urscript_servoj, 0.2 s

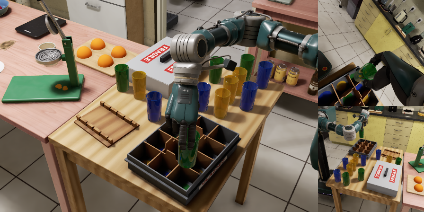R joints 85 20 -76 105 105 -70 -28, 387 134 207, -1 -1 -100, -36 93 -1, 45, tips 15 16 124, 24 77 125, 6 76 125, -10 42 56, -22 41 51. Torso joints 637. Camera 131 726 832, 39 -67 -63, -87 -50 0
servoj([1.4826, 0.3511, -1.3316, 1.8327, 1.8412, -1.2258, -0.4865])
rq_move(136)
set_thumb([0.015, 0.016, 0.124])
set_index([0.024, 0.077, 0.125])
set_middle([0.006, 0.076, 0.125])
set_ring([-0.010, 0.042, 0.056])
set_little([-0.022, 0.041, 0.051])
set_torso([0.637])

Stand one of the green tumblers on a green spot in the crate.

servoj([1.4839, 0.3264, -1.3324, 1.8127, 1.8322, -1.2198, -0.4825])
rq_move(175)
set_thumb([0.016, 0.029, 0.122])
set_index([0.023, 0.069, 0.124])
set_middle([0.006, 0.070, 0.123])
set_ring([-0.011, 0.042, 0.056])
set_little([-0.021, 0.040, 0.051])
